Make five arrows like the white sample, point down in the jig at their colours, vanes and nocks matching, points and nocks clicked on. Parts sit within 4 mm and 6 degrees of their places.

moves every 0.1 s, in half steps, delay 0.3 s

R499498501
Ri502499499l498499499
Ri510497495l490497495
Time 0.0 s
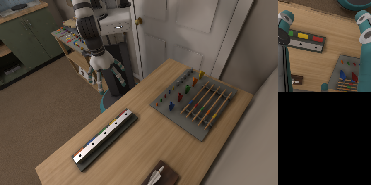C550 R446618373500600500600500509158t500410647i585472647m553573647r447573647l415472647e428483443

Ri519494489l481494489
Ri518494489l482494489
Ri516495489l484495489
Ri512496490l488496490
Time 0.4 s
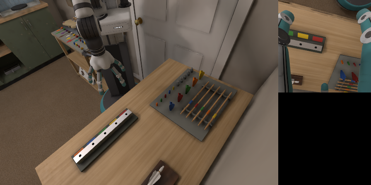C550 R446618373500600500600500509158t500410647i594469643m553573647r447573647l406469643e428483443

hold
hold
R496498502
R493496496499506499500t500504500i501500500m498497500r502497500l499500500
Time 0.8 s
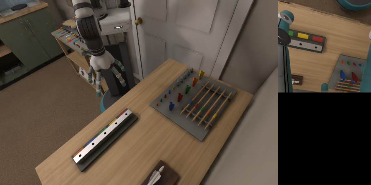C550 R446618373500600500600500509158t500410647i611464631m553573647r447573647l389464631e428483443

R489492488499514499500t500507500m496494500r504494500
R482484476499526499500t500510500m494492500r506492500
R474480466497536500500t500511500m494491500r506491500
R469474456497544500500t500509500m494491500r506491500
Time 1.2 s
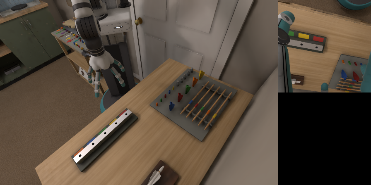C550 R445617371500600499600500504156t500414647i614463628m551570647r449570647l386463628e428483443

R465472452496548499500t500507500m494491500r506491500
R463470448494552498500t500505500m493491500r507491500
R462470450496552496500t500505500m493491500r507491500
R465472455497546497500t500506500m493491500r507491500
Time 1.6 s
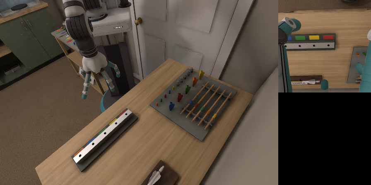C550 R439612362500600497596499473131t500426647i613463629m543559647r457559647l387463629e426484441

R469476462496538499500t500507500m493491500r507491500
R479480473496528499500t500508500m493491500r507491500
R485486484497518500500t500508500m493491500r507491500
R491494495499510499500t500509500m493490500r507491500
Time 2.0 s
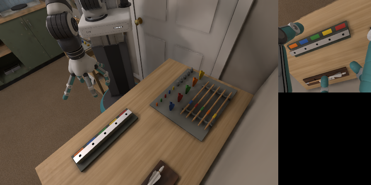C550 R432607352501600494581496442109t500433647i613463629m535548647r465548647l387463629e423485438

Rt500509500m493490497r507490497
Rt500509499m493490492r507490492
Rt500509500m493490489r507490489
Rt500510500m494491489r506491489
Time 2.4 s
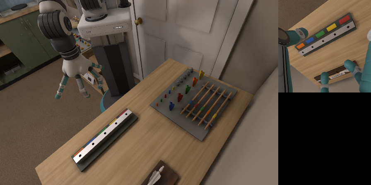C550 R430605349501600493576495435084t500443647i613463629m527537647r473538647l387463629e422485438

Rt500511496m494492492r506492492
R497496503t500511492m494492496r506492496
Rt500511488m494492498r506491498
Rt500511490m497496500r503495500
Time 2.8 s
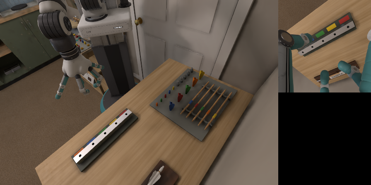C550 R430605349501600493576495435056t500455646i613463629m519526634r481526634l387463629e422485438

R497498503t500511493m497496500r503496500
Rt500509497m497496500r503496500
Rt500507499
Rt500505500 B499502504
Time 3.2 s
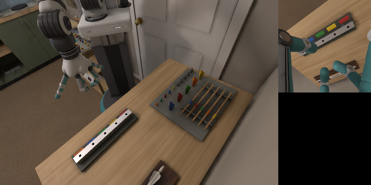C550 R430605349501600493576495435035t500470634i613463629m514519633r486519633l387463629e422485438

Rt500505500 B498507516
Rt500502499m499499499r501499499 B495515533
Rt500505497i498501502m497496497r503496497l502501502 B492523549
Rt500502500i500500499m500500501r500501500l500500499 B490528559
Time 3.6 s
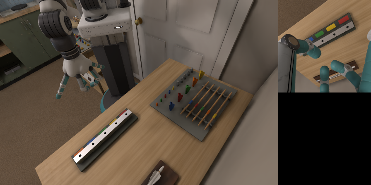C550 R433605350502600493577494437024t500478633i613463629m511516633r489515633l387463629e424485439

Rt500502499i499500500m499499499r501499499l501500500 B489529563
Rt500500502i501499499m501502502r499502502l499499499 B490527560
Rt500500501r499501501 B492523551
Rm501501501 B494516536
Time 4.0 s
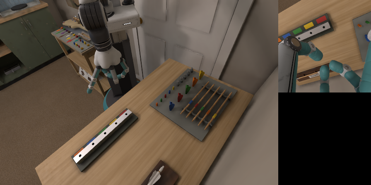C550 R469605360502600493586495450020t500481632i611464630m510514632r490514631l389464630e445485446

B497508518
hold
B500500501
B500501502
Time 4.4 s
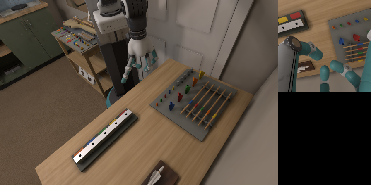C550 R491605371503600494592495460022t500481633i613463629m511515633r489515632l387463629e457485453

B499503505
B499504506
B499504508
B499504509
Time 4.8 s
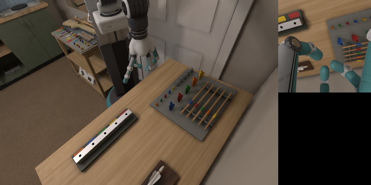C550 R492605371503600494592495461022t500481633i613463629m511515633r489515632l387463629e458485453

B498505510
B498505512
B498506513
B498506514
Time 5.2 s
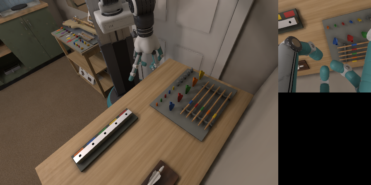C550 R497605374503600494593495463022t500481633i613463629m511515633r489515632l387463629e461485455

B498507515
B498507516
B497508516
B497508517
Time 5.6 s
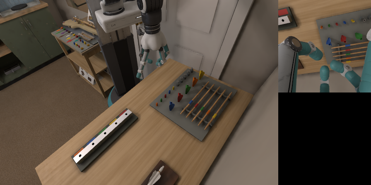C550 R505605379504600494594495467022t500481633i613463629m511515633r489515632l387463629e466485458

B497508517
B498508518
B498508518
B497508518
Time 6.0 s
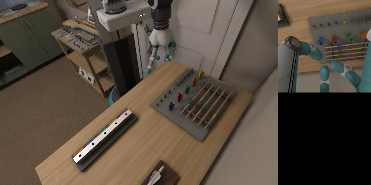C550 R515605385504600494596495472022t500481633i613463629m511515633r489515632l387463629e471485462

B497508517
B497508517
B498508517
B498508517
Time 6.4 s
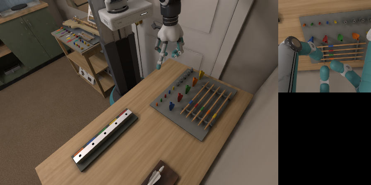C550 R524605392504600494597495477022t500481633i613463629m511515633r489515632l387463629e476485467

B498508516
B497507515
B498507514
B498506513
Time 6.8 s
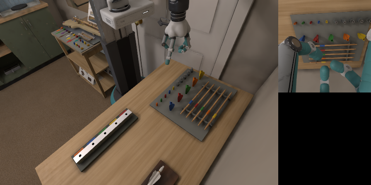C550 R533605398504600495598495482022t500481633i613463629m511515633r489515632l387463629e481485471

B498505512
B498505511
B499505510
B499504508
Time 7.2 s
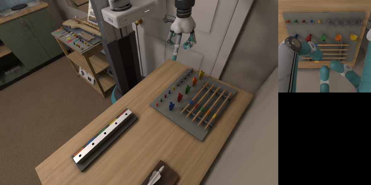C550 R539605404505600495599495486022t500481633i613463629m511515633r489515632l387463629e485485475

B499503507
B499502505
B499502504
hold
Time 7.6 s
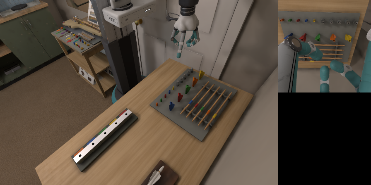C550 R543605408505600495599495489022t500481633i613463629m511515633r489515632l387463629e487485477

hold
hold
hold
hold
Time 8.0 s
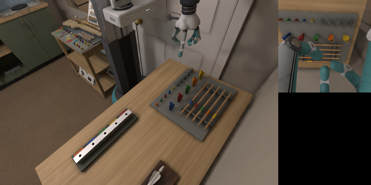C550 R544605410505600495599495489022t500481633i613463629m511515633r489515632l387463629e488485478

hold
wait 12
R503488497500506500500
R508472494500512497500
R516452488498520496500
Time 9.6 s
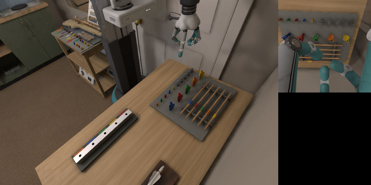C550 R544605410505600495599495489022t500481633i613463629m511515633r489515632l387463629e488485478

R523436483498528496500
R527430481500532494500
R527432484500530494500
R519446488501522496500
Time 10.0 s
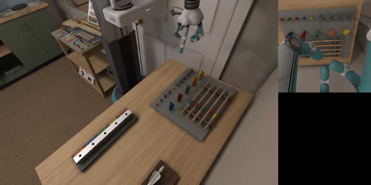C550 R548596407506600493597492475022t500481633i613463629m511515633r489515632l387463629e487484480

R512464492500514497500
R504482496499508499500
hold
hold
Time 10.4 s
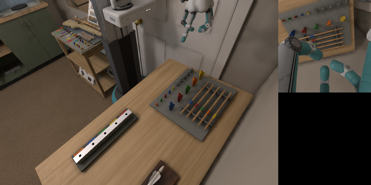C550 R553584404508599492591490459022t500481633i613463629m511515633r489515632l387463629e487484481

hold
R497500500
R497506500e501508499
R496516502e501518499
R496524502e500528500
R497530500e500536500
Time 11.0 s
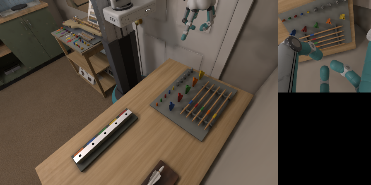C550 R553584404508599492590489458022t500481633i613463629m511515633r489515632l387463629e487484481

R497538500e501542499
R497546500e503544497
R497552500e504544496
R497546500e503542497
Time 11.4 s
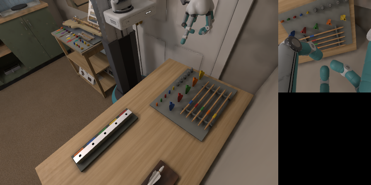C550 R553590404508599492590489458022t500481633i613463629m511515633r489515632l387463629e487491481

R496540502e501542499
R496538502e500542500
R497540500e501542499
R497536500e501542499
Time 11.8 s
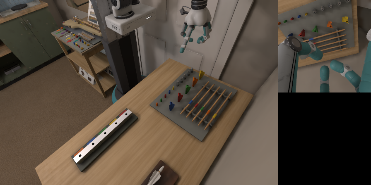C550 R553601404508599492590489458022t500481633i613463629m511515633r489515632l387463629e487500481

R497538500e501542499
R497538500e501542499
R497536500e501542499
R497538500e501542499
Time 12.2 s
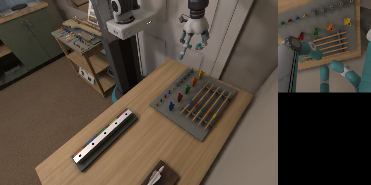C550 R553610404508599492590489458022t500481633i613463629m511515633r489515632l387463629e487509481

R497540500e501542499
R496538502e501542499
R497540500e500542500
R497538500e501542499
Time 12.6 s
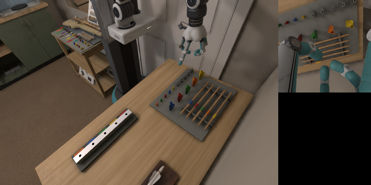C550 R553619404508599492590489458022t500481633i613463629m511515633r489515632l387463629e487518481

R497540500e501542499
R497540500e501542499
R497538500e501542499
R497538500e500542500
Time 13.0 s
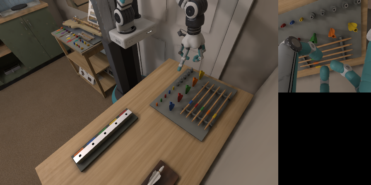C550 R553627404508599492590489458022t500481633i613463629m511515633r489515632l387463629e487527481

R497540500e501542499
R497540500e501542499
R497538500e500542500
R496540502e500544500
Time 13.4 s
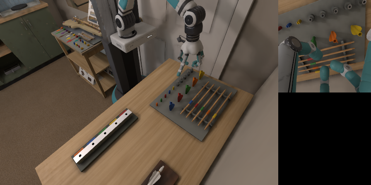C550 R553637404508599492590489458022t500481633i613463629m511515633r489515632l387463629e487536481

R497542503e500544500
R499542501e501544499
R499536499e501542499
R497528500e499540501
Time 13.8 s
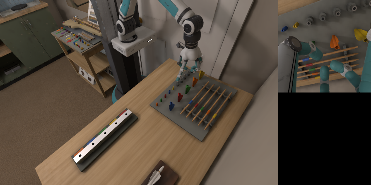C550 R553646404508599492590489458022t500481633i613463629m511515633r489515632l387463629e487545481

R497520500e499534501
R497512500e500520500
hold
hold
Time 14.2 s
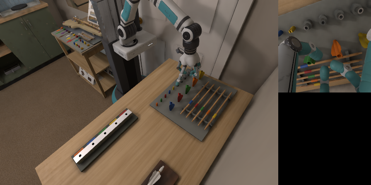C550 R553653404508599492590489458022t500481633i613463629m511515633r489515632l387463629e487554481

R503492500501506499500
R510480498500512497500
R518462495500520494500
R526450491498526493500
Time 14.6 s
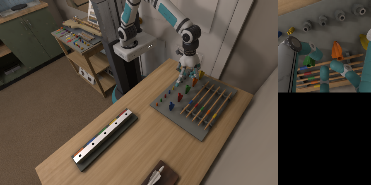C550 R553654404508599492590489457022t500481633i613463629m511515633r489515632l387463629e487554481

R529444491500530492500
R528444493501530493500
R519456493500522494500
R511472497500514497500
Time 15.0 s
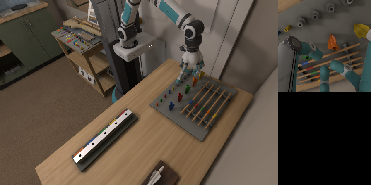C550 R558646402511599490581485443022t500481633i613463629m511515633r489515632l387463629e487554482

R504486498500508497500
hold
R497498500
hold
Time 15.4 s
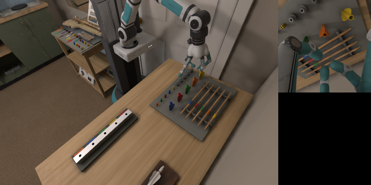C550 R563638401512599488571483432022t500481633i613463629m511515633r489515632l387463629e488554482

R499500499t500502500m499499500r501499500
R499510489t500502499m499498499r501499499
R503522476t500501500m500499500r501499500
R509542457
R514560443
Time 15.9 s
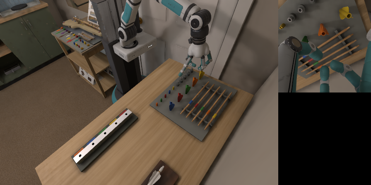C550 R563638400513598488571483431020t500482632i613463629m510514633r489515632l387463629e488555481

R512574438
R509578444
R505572461
R502560480
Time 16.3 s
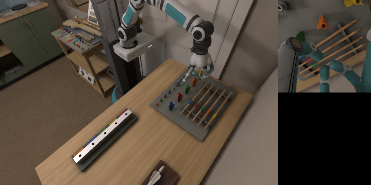C550 R566651389512599489571483431019t500482632i613463629m511514633r490514632l387463629e494563471

R500540494
R499524499
R499510501
hold
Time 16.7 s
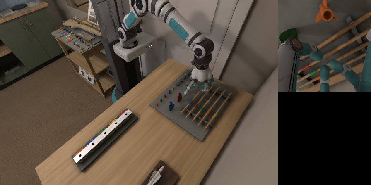C550 R567664383512599488571483431019t500482632i613463629m511514633r490514632l387463629e498569465

hold
R497498500
R497500500
R496504499
R494512498
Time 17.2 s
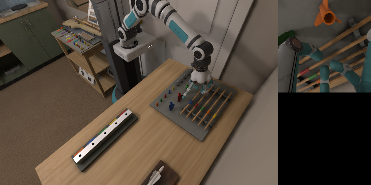C550 R567666383513598488571483431019t500482632i613463629m511514633r490514632l387463629e498569465

R493522496
R494528495
R494530495
R493528496
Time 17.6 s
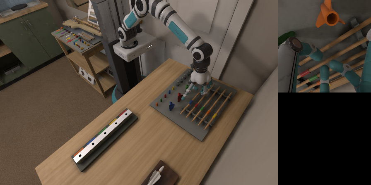C550 R566669383513598488571483431019t500482632i613463629m511514633r490514632l387463629e499570464

R494520498
R497508500t500501500m499499500r501499500
R499504501t500505500m497496500r503496500
hold
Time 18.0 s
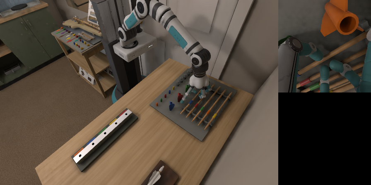C550 R566675382513599488571483431019t500482632i613463629m511514633r490514632l387463629e499572463

Rt500505500m497496500r503496500
Rt500505500m497496500r503496500
Rt500505500m497496500r503496500
Rt500501499m499499499r500499499
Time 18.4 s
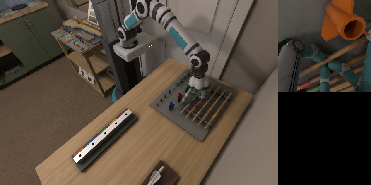C550 R566675382513598488571483431010t500487633i613463629m508510633r493511633l387463629e500572462

Rt500501497i498501501m498498497r501498497l502501501
R502500504i497501503l503501503
R506500508t500502498i496502504l504502504
R511498515i494502505m499499499r501499499l506502505
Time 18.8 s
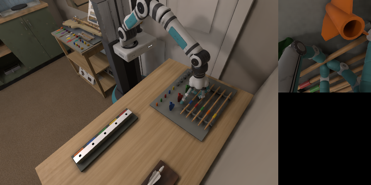C550 R566675382513598488571483431008t500488633i612463630m507509633r493510633l388463630e500572462

R515498519i496501503l504501503
R514498518
R511498512i497501502l503501502
R503498505i496502503l504502503
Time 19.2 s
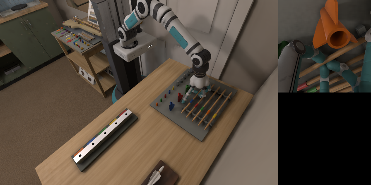C550 R568676385513598488571483431008t500488632i606465635m507509633r493509632l394465635e501572464

hold
hold
R497496500t500501500i500499500l500499500
R497494500t500499500i502499499m499500500r500499500l498499499
